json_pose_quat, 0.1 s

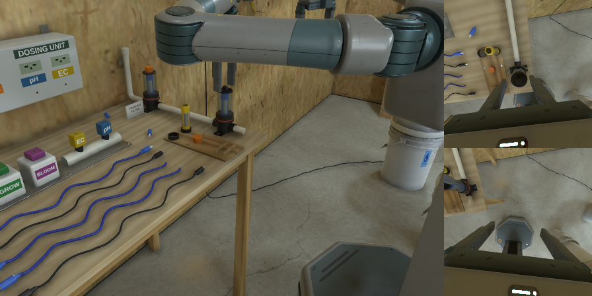R 442 12 1037, 0 0 -100, 0 -100 0, 128. L 538 297 942, 0 0 -100, 28 -96 0, 64. Base. Camera -275 974 1294, 68 -56 -48, -63 -78 1
{"right": {"position": [0.442, 0.012, 1.037], "rotation": [0.001, 1.000, 0.000, -0.001], "gripper": 0.128}, "left": {"position": [0.538, 0.297, 0.942], "rotation": [0.001, 0.990, 0.142, 0.001], "gripper": 0.064}, "base": [0.000, 0.000, 0.000]}

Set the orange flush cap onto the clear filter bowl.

{"right": {"rotation": [0.001, 1.000, 0.000, 0.000]}, "left": {"position": [0.533, 0.326, 0.964], "rotation": [0.001, 0.936, 0.353, 0.001]}}
